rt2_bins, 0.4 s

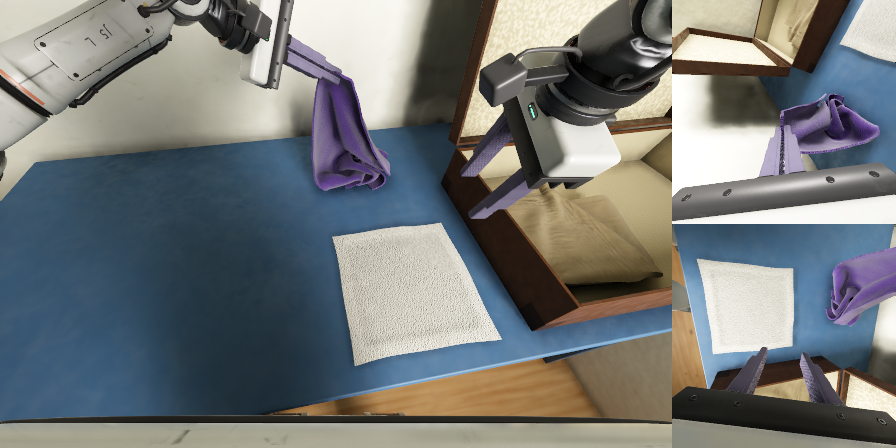R 423 -208 211, 29 0 -96, 96 0 29, 60. L 675 7 270, 45 -71 -54, -55 26 -79, 3. Base. Head 0 52. Camera 146 0 479, 62 0 -78, 0 -100 0

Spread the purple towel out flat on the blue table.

0 128 128 128 128 128 128 135 110 154 173 116 146 133 254 128 128 128 128 128
